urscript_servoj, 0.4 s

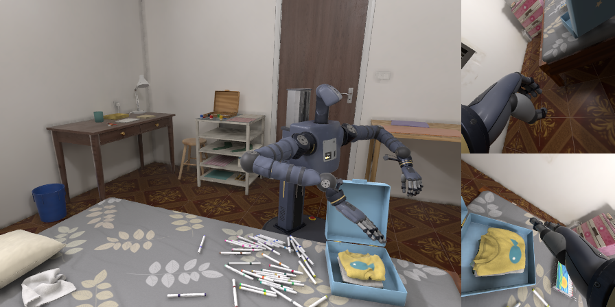R joints 47 88 -55 115 73 -44 19, 492 -390 206, 7 1 -100, 97 24 7, 35, tips 68 93 82, 26 137 104, 4 149 107, -17 143 99, -39 123 85. L joints 48 85 -62 128 76 -39 4, 431 271 177, 6 -6 -100, -77 64 -9, 34, tips 15 -23 124, 21 -71 125, 4 -72 125, -13 -72 122, -28 -74 109. Torso joints 373. Base. Camera 932 -1333 791, -75 60 -28, 62 78 0
servoj([0.8223, 1.5384, -0.9527, 2.0145, 1.2703, -0.7745, 0.3347]) # right
rq_move(161) # right
set_thumb([0.068, 0.093, 0.082]) # right
set_index([0.026, 0.137, 0.104]) # right
set_middle([0.004, 0.149, 0.107]) # right
set_ring([-0.017, 0.143, 0.099]) # right
set_little([-0.039, 0.123, 0.085]) # right
servoj([0.8418, 1.4879, -1.0905, 2.2281, 1.3319, -0.6802, 0.0743]) # left
rq_move(166) # left
set_thumb([0.015, -0.023, 0.124]) # left
set_index([0.021, -0.071, 0.125]) # left
set_middle([0.004, -0.072, 0.125]) # left
set_ring([-0.013, -0.072, 0.122]) # left
set_little([-0.028, -0.074, 0.109]) # left
set_torso([0.373])
set_base([0.000, 0.000, 0.0000])

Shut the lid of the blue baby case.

rq_move(0) # right
set_thumb([0.019, -0.010, 0.124]) # right
set_index([0.021, 0.106, 0.124]) # right
set_middle([0.004, 0.107, 0.125]) # right
set_ring([-0.013, 0.111, 0.120]) # right
set_little([-0.030, 0.108, 0.100]) # right
rq_move(167) # left
set_base([0.000, 0.000, 0.0003])
